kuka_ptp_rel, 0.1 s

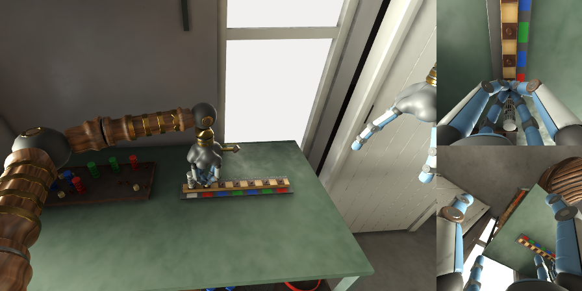R joints 70 104 -75 101 107 -101 -56, 628 -441 313, 0 0 -100, 0 100 0, 195, tips 0 -110 179, 109 0 179, 0 109 179, -109 0 179. L joints 35 86 -91 99 86 -89 119, 691 110 64, 0 0 -100, -58 -82 0, 7, tips 0 13 179, 12 0 180, 0 -14 179, -14 0 180. Torso joints 261. Base. Camera 124 7 669, 79 8 -61, 10 -99 0

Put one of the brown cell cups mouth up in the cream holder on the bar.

L: PTP_REL {A1 0.11, A2 0.06, A3 0.10, A4 0.32, A5 0.07, A6 -0.11, A7 0.20}
L: GRIP(0.0)
